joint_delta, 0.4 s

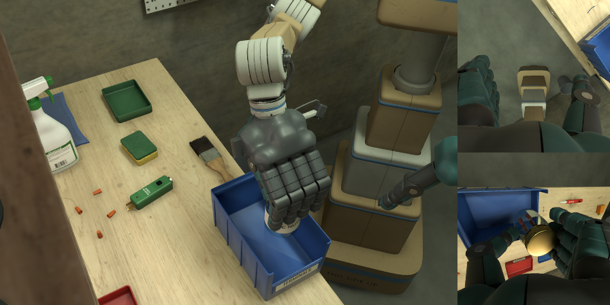R joints 51 27 62 -140 95 141, 721 -293 217, 27 26 -93, 65 66 38, 58, tips 0 -44 180, 43 40 183, 14 40 183, -14 40 183, -43 39 183. L joints 80 -4 25 12 -100 114, 683 -8 239, 0 0 -100, 0 -100 0, 156, tips 0 97 180, 43 -93 183, 14 -93 183, -14 -93 183, -43 -93 183. Torso joints 688. Camera 1216 -249 865, -66 -19 -73, -28 96 0

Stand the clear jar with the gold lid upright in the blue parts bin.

R474478458479441468485t500526494i500490498m500489498r500489498l500490498 L501500499500501500500
